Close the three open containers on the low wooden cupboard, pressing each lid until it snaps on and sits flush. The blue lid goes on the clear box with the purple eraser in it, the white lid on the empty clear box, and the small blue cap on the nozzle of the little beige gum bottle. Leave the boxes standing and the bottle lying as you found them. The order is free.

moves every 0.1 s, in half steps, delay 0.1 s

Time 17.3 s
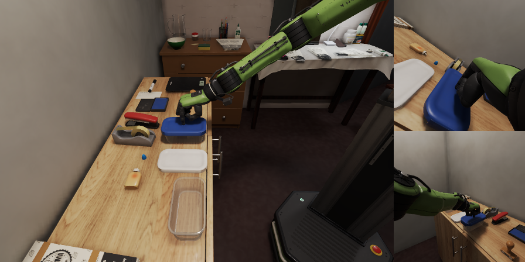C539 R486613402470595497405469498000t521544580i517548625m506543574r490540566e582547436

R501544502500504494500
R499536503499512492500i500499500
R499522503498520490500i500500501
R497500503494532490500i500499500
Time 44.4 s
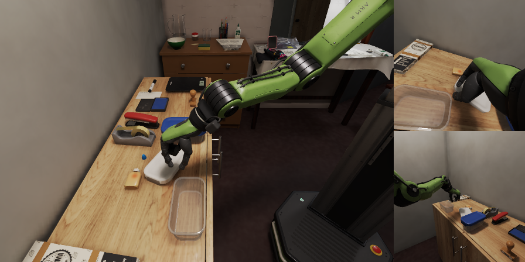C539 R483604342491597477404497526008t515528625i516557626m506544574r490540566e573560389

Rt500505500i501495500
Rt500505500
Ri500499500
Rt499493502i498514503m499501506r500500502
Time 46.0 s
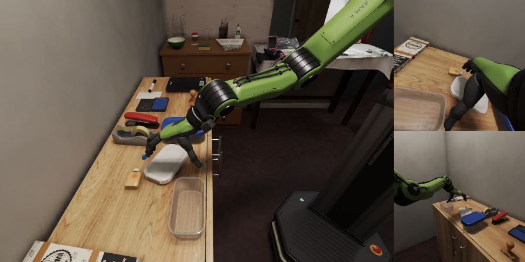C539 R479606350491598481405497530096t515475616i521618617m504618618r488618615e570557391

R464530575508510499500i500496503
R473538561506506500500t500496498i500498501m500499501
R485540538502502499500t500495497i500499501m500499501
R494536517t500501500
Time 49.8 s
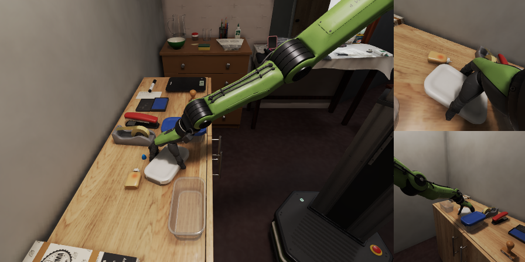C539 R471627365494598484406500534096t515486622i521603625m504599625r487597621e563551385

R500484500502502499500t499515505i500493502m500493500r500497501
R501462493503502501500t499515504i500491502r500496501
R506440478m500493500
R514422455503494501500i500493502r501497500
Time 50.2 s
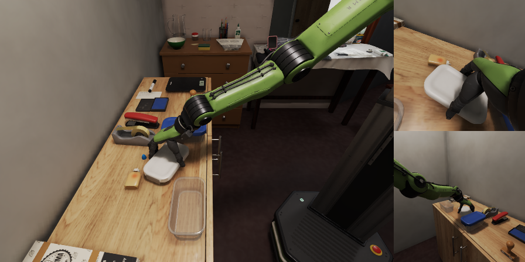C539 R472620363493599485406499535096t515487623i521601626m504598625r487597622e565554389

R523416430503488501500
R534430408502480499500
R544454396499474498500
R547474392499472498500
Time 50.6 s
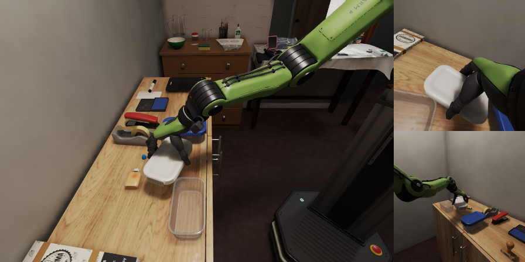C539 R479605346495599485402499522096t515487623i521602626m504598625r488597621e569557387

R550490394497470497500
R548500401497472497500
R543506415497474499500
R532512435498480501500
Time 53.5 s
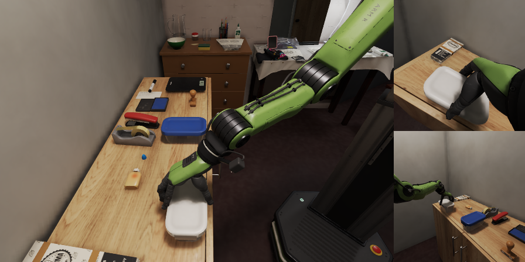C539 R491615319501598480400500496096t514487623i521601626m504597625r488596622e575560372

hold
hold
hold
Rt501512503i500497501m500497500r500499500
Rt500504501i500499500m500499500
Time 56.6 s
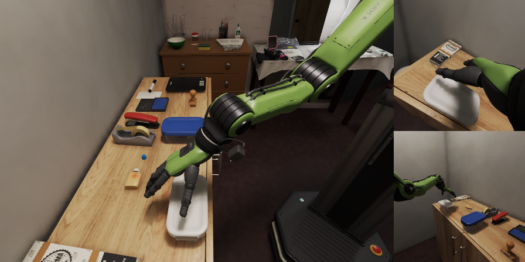C539 R491604319502598482400501497059t582564597i525636606m504641613r485632609e574560373

Rt488512493i499500500m500502498
Rt495496504i494480515m500479515r500494506
Rt494480512i491447525m499431520r502456522
Rt484466512i493424518m501401487r505411506
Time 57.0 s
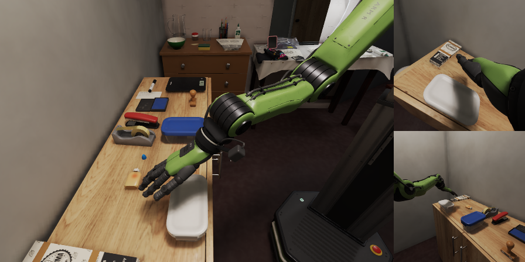C539 R491604319502598482400501497018t558598580i522625614m504638615r483639603e574560373

Rt473457502i498435504m502421458r507409462
Rt472463494m502464456r505445451
Rm501492479
Rt489488496m501498493r500498491
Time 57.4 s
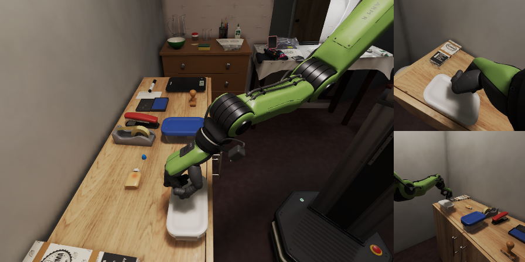C539 R491604319502598482400501497000t533557585i518549625m505545584r490541579e574560373

Rt493494498i498508502m500500495r500500494
R500502500500496504500t494496496m500500496
R503504501498492512500t494496496i497510503r500501496
R504508505498484520500t495495496i497511503
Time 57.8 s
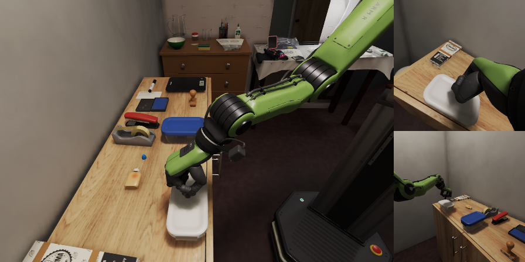C539 R490605319501598482400500496000t530549586i519540622m506544575r490540567e574560374

R507510506497478529500
R507514508496474534500t495495496i497510503
R509514507496472538500t496496497i498504501
R509514507496472538500t499498498i498504501
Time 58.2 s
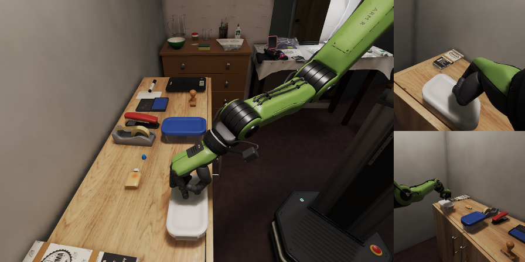C539 R491607320482596478405477479000t526543583i517547624m506543574r490540566e582566383

R509512507497476536500t499500498
R507510506497480529500t498501498i499503501
R506510504496486523500t497501499i499501500
R505516502498490516500t498501499
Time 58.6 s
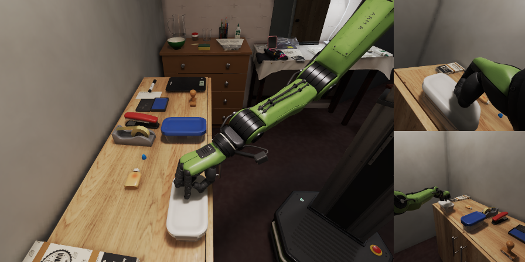C539 R492609322465590472417457466000t524542581i517548625m506543574r490540566e587568388

R503524501
R500530500t499501499i500499500
R499530498
R502532499502500499500t499501500
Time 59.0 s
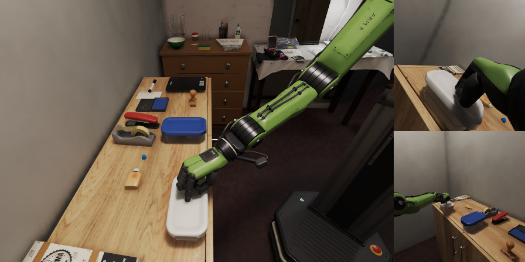C539 R492613322460586470422450462000t522543581i517549625m506543574r490540566e588569389

R503544501
R500554500502500495500
R500564500
R500568500
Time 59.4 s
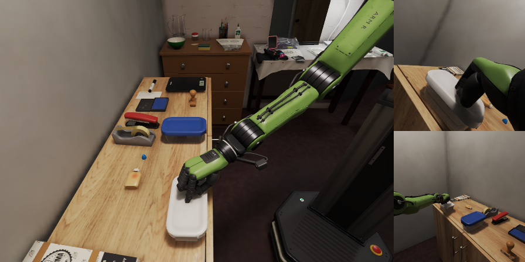C539 R492614322457584468424447463000t521544581i517549625m506543574r490540566e587568387

Ri500498499
hold
Ri501496499
R488514496501500497500
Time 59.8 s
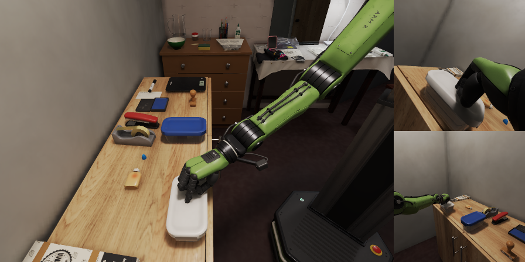C539 R492614322457584467425446463000t521544581i517550625m506543574r490540566e587568387

hold
Ri500496499
R502516499
hold
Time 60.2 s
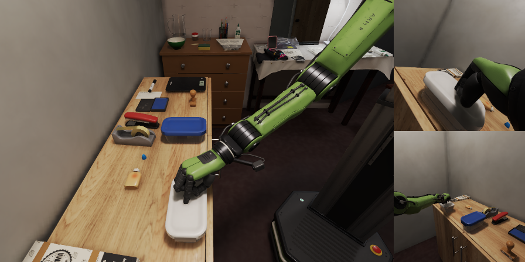C539 R491613321457584466425446463000t521544581i518546624m506543574r490540566e587568388

R500512500i500501500
hold
R501508502
hold
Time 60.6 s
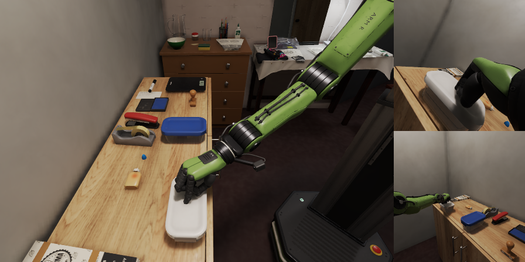C539 R491613321457584467424446463000t521544581i518546624m506543574r490540566e587568388

R501506502
R498504501502502495500
R498500501507504491500i499502501
R489484511508506493500
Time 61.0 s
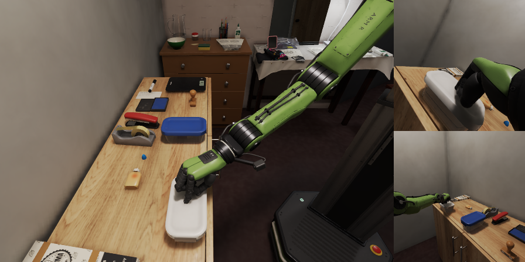C539 R491613321458585468423448463000t521544581i518546624m506543574r490540566e587568388

R475462523503506497500
R457450533501508502500
R446454537502508506500i500501500
R444464533502508506500
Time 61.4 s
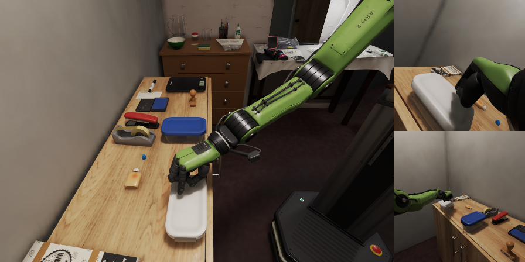C539 R486607326458587472420451465000t521544581i517547624m506543574r490540566e584567391

R451472529502506504500
R469482519502504504500i500502501
R488492507i500502501
hold
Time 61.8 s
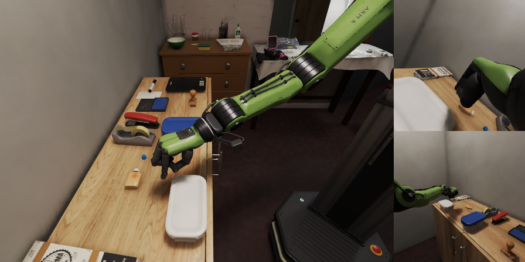C539 R476601332454585475421448468000t521544581i518546624m506543574r490540566e578563392

hold
Ri499502500
Rt500500510i498512503
Rt498488533i497532504
Rt495462543i496546502
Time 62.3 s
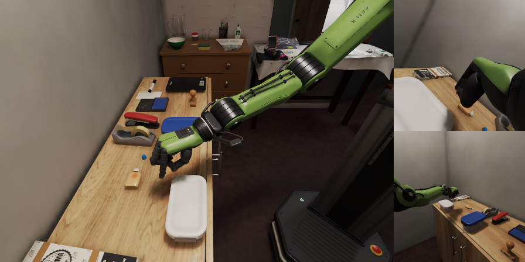C539 R476601332454585475421448468000t521544587i516553626m506543574r490540566e578563392

Rt495450531i499543498
Rt497458510i501531495
Rt499477498
hold
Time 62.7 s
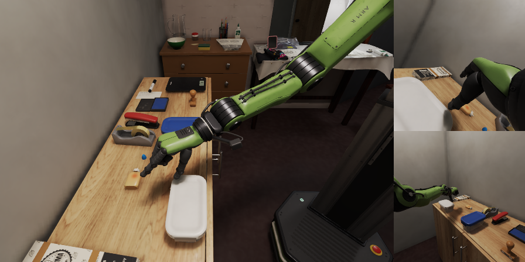C539 R476601332454585475421448468063t516494625i515601625m506543574r490540566e578563392

hold
hold
R487484505505506496500t500502501i500497501
R470466512510512492500t500511501i500488501
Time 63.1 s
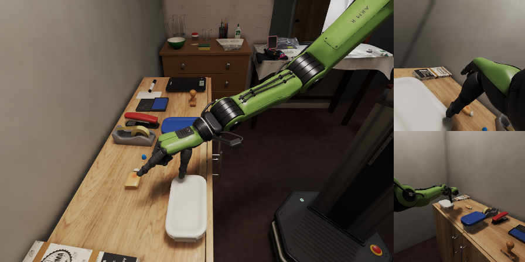C539 R476601332454585475421448468070t515488623i516604624m506543574r490540566e578563392

R456444518514518486500t500512501
R449432523518522482500t500512501i500489500
R441418530520524479500i500490499
R439410536520526475500i499489500
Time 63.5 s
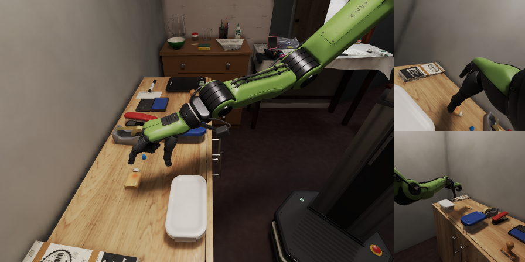C539 R466588337462592491411461474049t516502627i516589626m506543574r490540566e566555387

R439404540517526472500t499502498i499488500
R443400545514524471500t500507499i500495500
R450402546510522472500t499509499i500495500
R458408545505518474500t500510500
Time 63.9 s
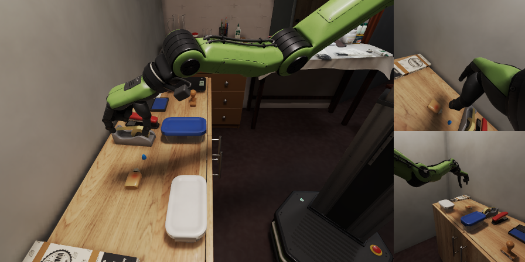C539 R455571344479598506403480487039t515506625i515578625m506543574r490540566e554541379

R467418541501512480500t500499500i500498500
R474430537498508484500t501504500i501493499m500500499r500500499
R482444531497506488500t500502500i500499500m500501500r500500501
R488456524497506493500t500505500m500500501r500500501
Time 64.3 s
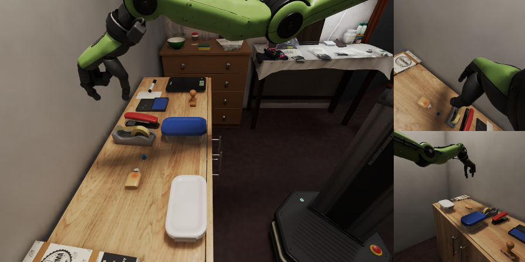C539 R448552354497600508400498497029t515513624i516572625m506543574r490540565e542515373

R495476513t500501500i500501500m500500501
Rt500505499i500495499m500500499r500500499
R500500500500500500500t500503500i500501500m500501500r500500499
R499500498t500504500i500498500m500500499
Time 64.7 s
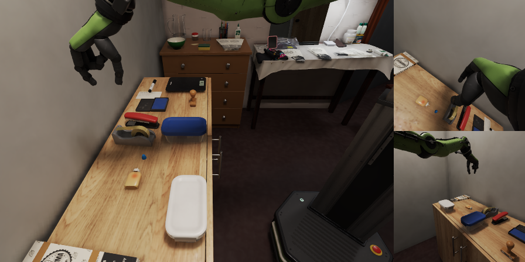C539 R447548356500600507400500499024t515518624i515572625m506544574r490540566e541511374

Rt499500500i500503500m500500501
Rr500500501
R500504500t500499500
R500514500e500512500
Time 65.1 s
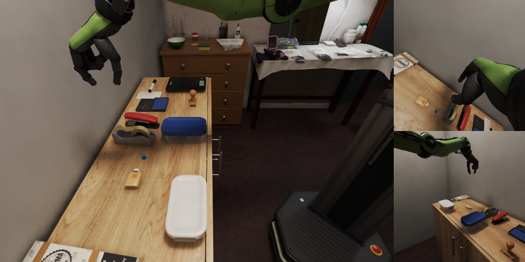C539 R447548356500600507400500499025t515519624i515574625m506544574r490540566e541511373

R502522499e500524500
R502530499e500534500
R500538500e500538500
R500546500e500542500
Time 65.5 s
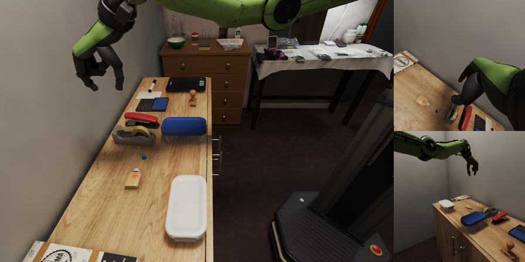C539 R447553356500600507400500499025t515519624i515575625m506544574r490540566e541518373

R500550500e500544500
R500548500e500544500
R500546500e500544500
R502542499e500542500
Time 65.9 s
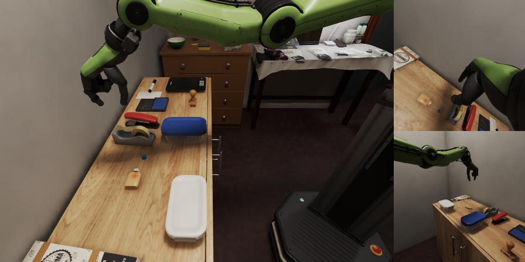C539 R447563356500600507400500499025t515519624i515575625m506544574r490540566e541525373

R502538499e500538500
R502536499e500536500
R500536500e500536500
R500536500e500538500
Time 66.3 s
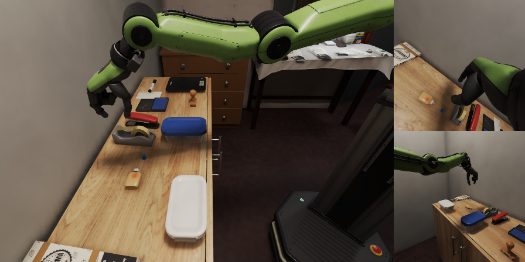C539 R447572356500600507400500499025t515519624i515575625m506544574r490540566e541535373

R500536500e500540500
R500540500e500542500
R500544500e500542500
R502542499e500542500
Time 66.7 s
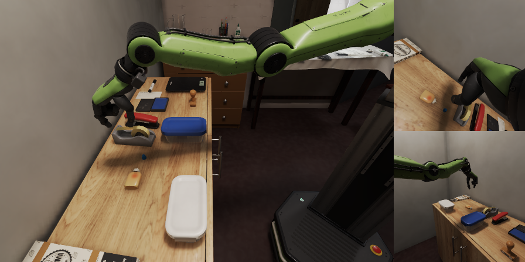C539 R447580356500600507400500499025t515519624i515575625m506544574r490540566e541542373

R502540499e500540500
R500538500e500538500
R500538500e500538500
R500538500e500540500
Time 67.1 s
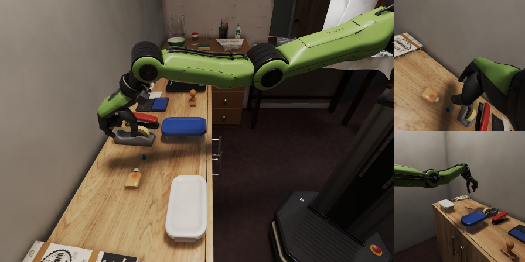C539 R447590356500600507400500499025t515519624i515575625m506544574r490540566e541553373

R500540500e500540500
R500538500e500540500
R502540499e500542500
R502540499e500540500
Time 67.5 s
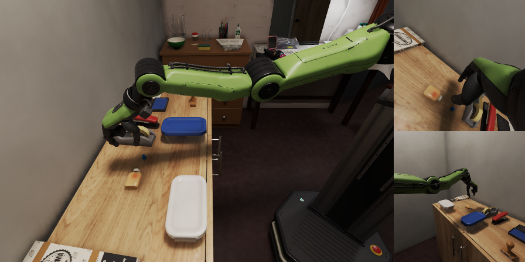C539 R447597356500600507400500499025t515519624i515575625m506544574r490540566e541559373

R500538500e500536500
R500536500e500536500
R500536500e500538500
R500538500e500540500
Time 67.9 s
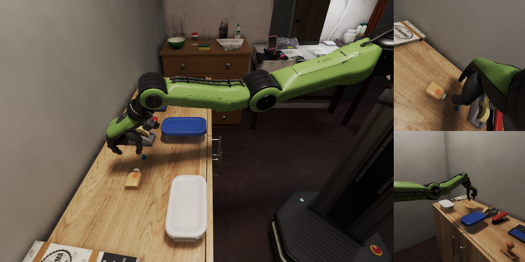C539 R447606356500600507400500499025t515519624i515575625m506544574r490540566e541570373

R500538500e500540500
R502532499e500538500
R502524499e500532500
R500514500e500520500
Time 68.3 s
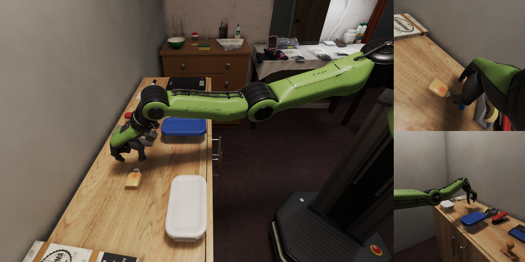C539 R447613356500600507400500499025t515519624i515575625m506544574r490540566e541576373

R500506500
hold
hold
hold
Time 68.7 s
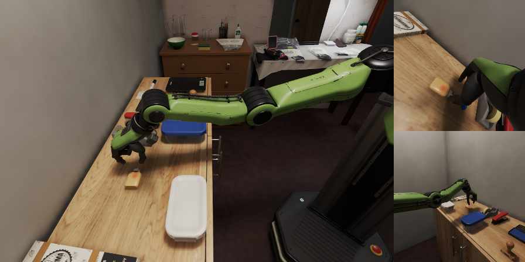C539 R447615356500600507400500499025t515519624i515575625m506544574r490540566e541579373

R500504500
R500520500
R502538499500502500500
R502548499
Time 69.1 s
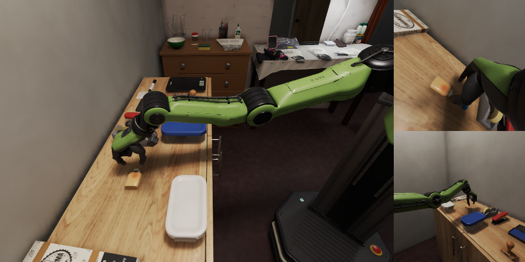C539 R447619356500600507400500499025t515519624i515575625m506544574r490540566e542580373

R502546499
R502536499
R502526499
R500514500
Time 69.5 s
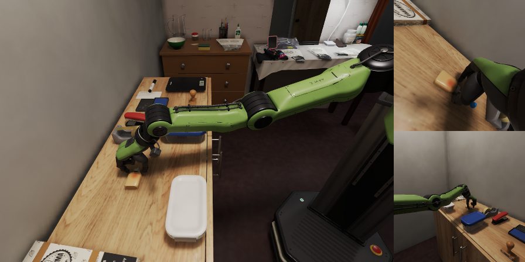C539 R447627356500600507400500500025t515519624i515575625m506544574r490540566e542583373

hold
hold
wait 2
Rt500504500i500497500
Rt500505500
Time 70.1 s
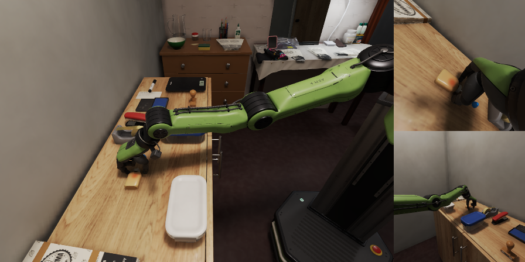C539 R447628356500600507400500500025t515519624i515575625m506544574r490540566e542583373

Rt500505500i500497500
Rt500504500i500497500
Rt500503500
Rt500503500i500497500
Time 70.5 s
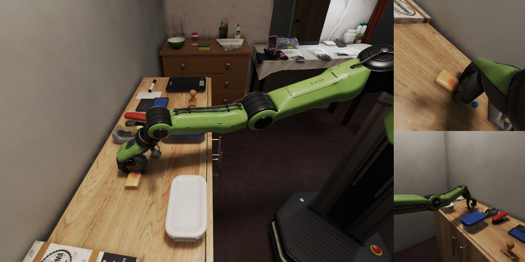C539 R447628356500600507400500500017t515525624i516571625m506544574r490540566e542583373

Rt500504500i500497500
Ri499497500
Rt499504500i499497500
Rt500504500i500497500
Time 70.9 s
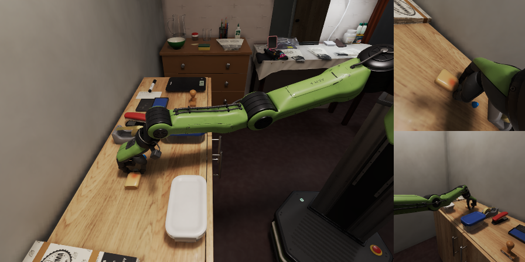C539 R447628356500600507400500500012t515529624i515568625m506544574r490540566e542583373

Ri500496500
Rt500504500i500496500
Rt500499500i500501500
Rt500503499i500498499m500500499r500500498
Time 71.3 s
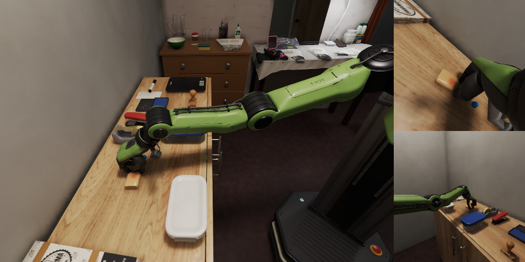C539 R447628356500600507400500500008t515532625i515566625m506544574r490540566e542583373

R499498498m500500497r500500497
R501482497t500504499i500496499r500500497
R501464493500498500500m500500497r500501497
R501450487500494500500m500500498
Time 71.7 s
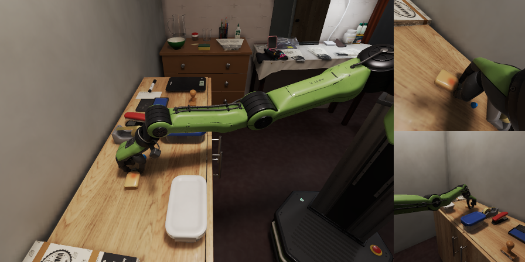C539 R447624355500600507400500499007t515532624i515565625m506544571r490540563e542582373

R499444477500490500500m500500498
R501444470500488500500
R502452469502484499500
R506468478512476502500
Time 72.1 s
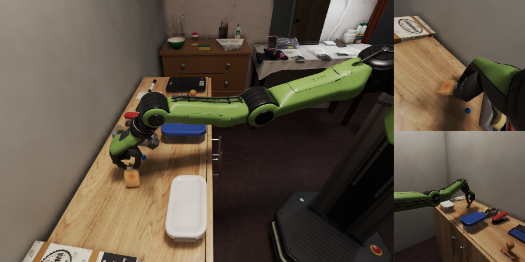C539 R447613350499600508400500490007t515532624i515565625m506544570r490541562e541576370

R509486490521470504500
R511496495526466507500
R511496495529466508500
R513498495528466510500
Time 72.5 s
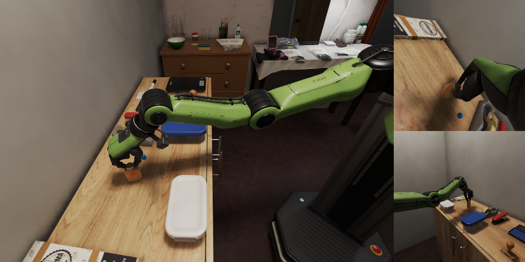C539 R449611349493597522405500470007t515532624i515565625m506544569r490541562e542579370

R516500496529466512500
R516504496527468513500
R514506498528470515500
R514508498526470517500
